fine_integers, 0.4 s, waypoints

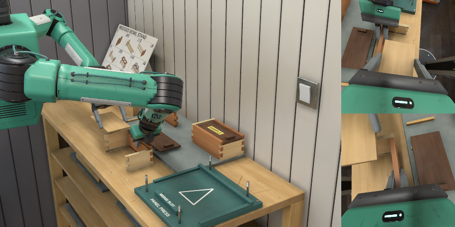R 498 91 51, -10 60 -80, 98 17 1, 12. L 416 158 129, 11 -63 -77, -99 -17 0, 93. Base. Camera 46 -1525 861, 31 87 -38, 94 -35 -2
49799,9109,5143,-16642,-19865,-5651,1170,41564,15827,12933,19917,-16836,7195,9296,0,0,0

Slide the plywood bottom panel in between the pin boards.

49855,9105,5126,-16680,-19922,-5669,0,32279,5405,9241,19999,-16748,7226,8297,7,-6,-2
